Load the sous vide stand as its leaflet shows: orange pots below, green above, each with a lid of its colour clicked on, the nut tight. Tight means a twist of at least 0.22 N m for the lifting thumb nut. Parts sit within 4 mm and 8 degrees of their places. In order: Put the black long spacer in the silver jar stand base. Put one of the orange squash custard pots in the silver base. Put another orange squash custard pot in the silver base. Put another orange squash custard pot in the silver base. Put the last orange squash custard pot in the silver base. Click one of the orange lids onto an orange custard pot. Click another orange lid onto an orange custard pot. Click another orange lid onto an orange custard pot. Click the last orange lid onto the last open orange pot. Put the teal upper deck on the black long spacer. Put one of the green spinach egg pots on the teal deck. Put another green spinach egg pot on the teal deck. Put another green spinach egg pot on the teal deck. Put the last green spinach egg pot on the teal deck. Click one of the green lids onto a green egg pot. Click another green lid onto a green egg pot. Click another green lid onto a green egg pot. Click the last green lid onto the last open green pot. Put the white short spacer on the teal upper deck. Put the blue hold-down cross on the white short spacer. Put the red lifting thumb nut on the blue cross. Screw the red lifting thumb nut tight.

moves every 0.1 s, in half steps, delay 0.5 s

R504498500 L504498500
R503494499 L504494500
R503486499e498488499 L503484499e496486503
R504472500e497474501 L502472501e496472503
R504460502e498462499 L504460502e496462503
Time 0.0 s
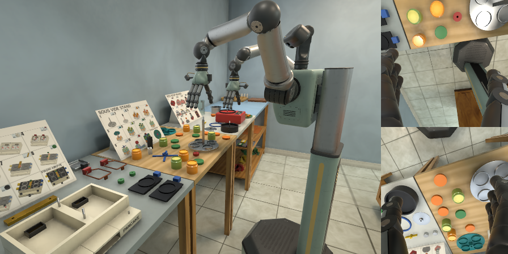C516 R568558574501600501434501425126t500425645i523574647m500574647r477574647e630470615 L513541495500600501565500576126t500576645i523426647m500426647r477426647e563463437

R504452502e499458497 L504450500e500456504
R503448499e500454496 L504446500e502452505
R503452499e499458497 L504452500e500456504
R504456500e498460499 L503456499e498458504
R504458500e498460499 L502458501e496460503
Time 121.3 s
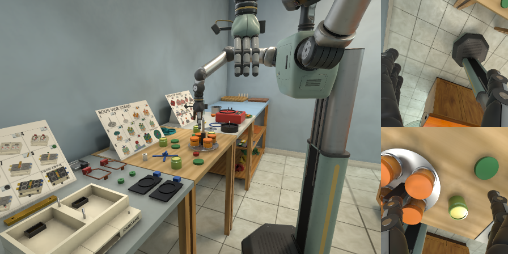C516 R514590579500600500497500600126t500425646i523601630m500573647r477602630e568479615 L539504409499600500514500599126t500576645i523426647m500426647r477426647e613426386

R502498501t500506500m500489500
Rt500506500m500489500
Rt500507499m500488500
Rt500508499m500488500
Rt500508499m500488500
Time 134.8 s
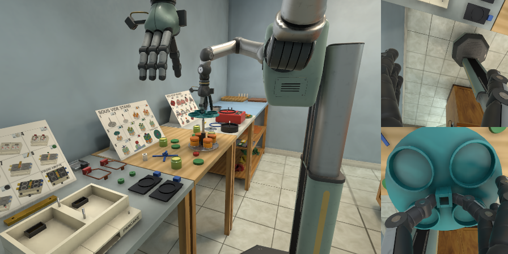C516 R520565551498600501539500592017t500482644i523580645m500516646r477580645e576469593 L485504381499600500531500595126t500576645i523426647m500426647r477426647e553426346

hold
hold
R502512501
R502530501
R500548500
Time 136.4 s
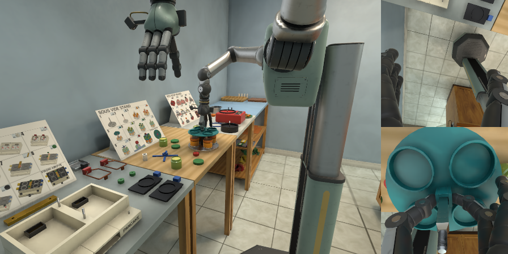C516 R520591551498600501539500592017t500482644i523580645m500516646r477580645e569481592 L485504381499600500531500595126t500576645i523426647m500426647r477426647e553426346

Rt500499500i500501500m500500501r500501500
Ri500501500m500501500r500501500
Rt500499500
Rt500499500m500500499
Rt500497500m500502500
Rt500494500i500507496m500507500r500507496
Rt500493500i500513493m500507500r500512493
Rt500496500i500517489m500505500r500517489
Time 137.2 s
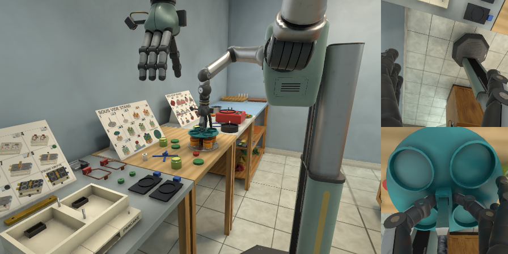C516 R520591551498600501539500592021t500480644i523580645m500518646r477580645e569482592 L485504381499600500531500595126t500576645i523426647m500426647r477426647e553426346

R503496499i500515489r500515489
R503482499i500509493r500510492
R503468499i500507494r500507494
R503476499
hold
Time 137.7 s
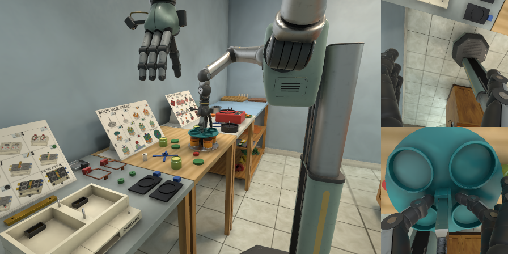C516 R520591551498600501539500592033t500473645i523591638m500524646r477590639e569482592 L485504381499600500531500595126t500576645i523426647m500426647r477426647e553426346

hold
hold
Rt500498501i500499501m500503501r500499501
Rt500486504i500492506m500514504r500493506
Rt500472505i500482512m500527504r500483512
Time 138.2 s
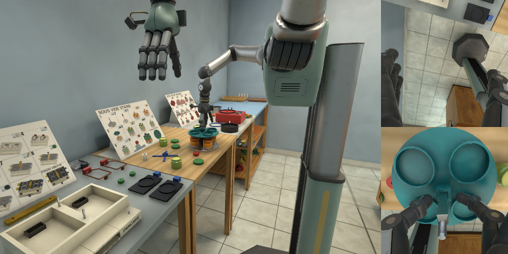C516 R520587551498600501539500592034t500473645i523602629m500525646r477602630e571480593 L485504381499600500531500595126t500576645i523426647m500426647r477426647e553426346

Rt500460502i500476515m500541501r500476515
Rt500464498i500479512m500537497r500478512
Rt500475496
Rt500485496
Rt500492497
hold
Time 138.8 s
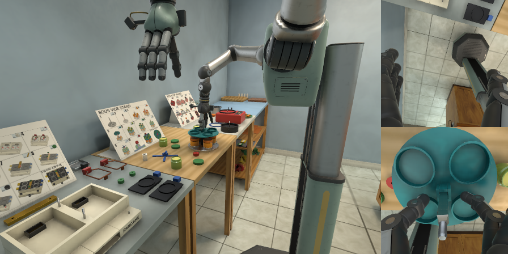C516 R520587551498600501539500592068t500458649i523591637m500543651r477592637e570480593 L485504381499600500531500595126t500576645i523426647m500426647r477426647e553426346

R488496501t500501499i500496500m500497500r500496500
R464496504500504500500t500505499i500492500m500494500r500493500
R430494509500508500500t500509500i500490500m500491500r500490500
R397492513500512500500t500510500i500490500m500490500r500490500
R376490514500514500500t500510500i500490500m500490500r500489500
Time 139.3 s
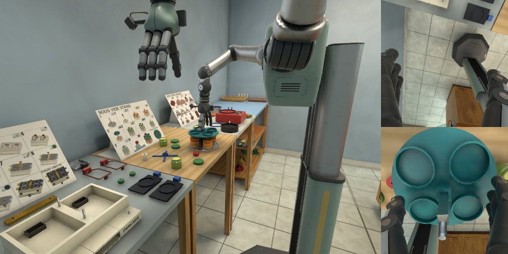C516 R520587551498600501539500592126t500426646i523575647m500573647r477574646e570480593 L485504381499600500531500595126t500576645i523426647m500426647r477426647e553426346

R371492515499516497500t500508499i500489499m500490499r500489499e412500435
R371492515498516499500t500506499i500489499m500490499r500489499
R373494516500516500500t500505499i500489500m500490499r500489500
R389506515500514500500t500506500i500489501m500490500r500489501
R413524512500512500500t500508500i500494500m500489500r500494500
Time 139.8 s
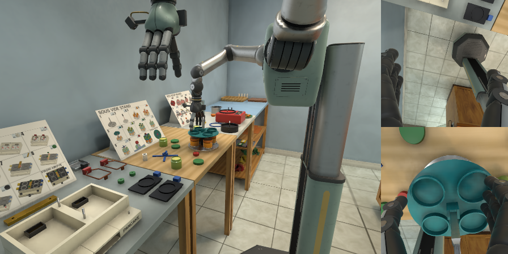C516 R502586553498600501545500589110t500435646i523562647m500562647r477562647e557480585 L485504381499600500531500595126t500576645i523426647m500426647r477426647e553426346

R430538514502510501500t500509500i500495500m500494500r500495500
R444544512501506503500t500510500i500496500m500495500r500496500
R468550506501504503500t500510500
R487546504t500503500i500497500m500496500r500496500
R498522504t500498500i500499500m500499500r500499500
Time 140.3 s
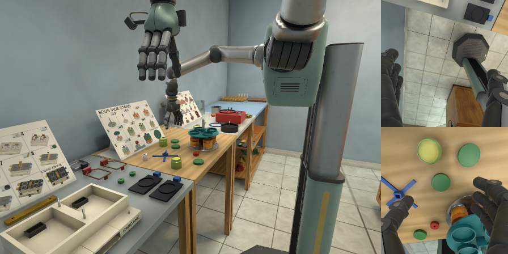C516 R468586557501600500558500582086t500444645i523546647m500547646r477546647e534486562 L485504381499600500531500595126t500576645i523426647m500426647r477426647e553426346

Rt500500499i500499500
Rt500504500
Rt500509500i500496500m500496500r500496500
Rt500501500i500499500m500501500r500501500
Rt500501500m500500501r500499500
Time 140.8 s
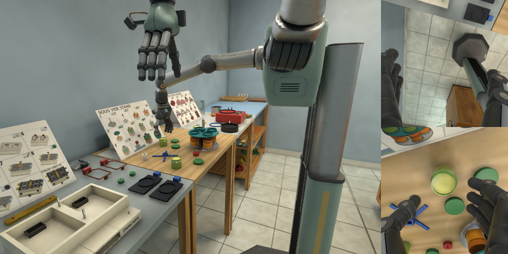C516 R457598558501600500561500579069t500455645i523542647m500541646r477541647e527497547 L484504381500600500531500595126t500576645i523426647m500426647r477426647e553426346

R508500502i500502500m500502500r500502500
R510500503r500501500
Ri500501500
hold
hold
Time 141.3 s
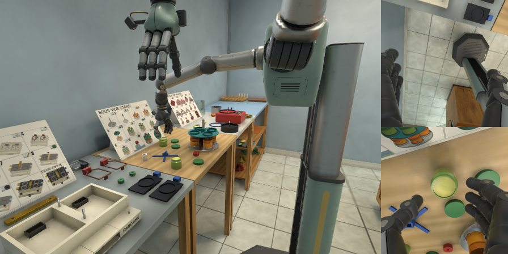C516 R456598559500600500561500579064t500458645i523540647m500539647r477540647e527498547 L485504381499600500531500595126t500576645i523426647m500426647r477426647e553426346

R502514501
R502532501
R502546501
R502548501
R502540501
